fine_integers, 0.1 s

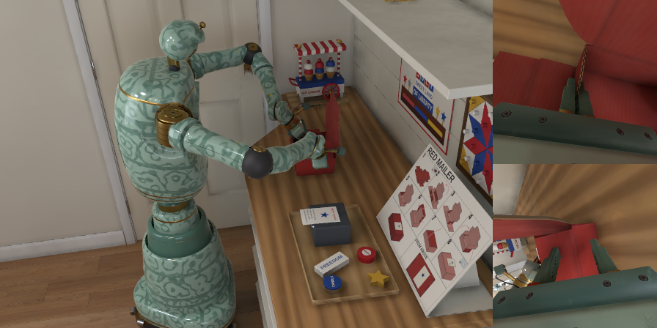R 587 -98 79, 33 66 -67, -2 -71 -71, 51. L 592 125 23, 68 -1 -73, -2 -100 0, 3. Base. Camera 266 -1676 1072, 2 85 -53, 99 -7 -8
58684,-9826,7881,-23321,1837,-3945,5147,59197,12482,2277,29176,-266,11491,276,0,0,0

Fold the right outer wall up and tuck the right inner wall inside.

58445,-8031,7339,-25060,1522,-4874,5179,59157,12516,1854,29190,-234,11474,20,-2,-6,-6
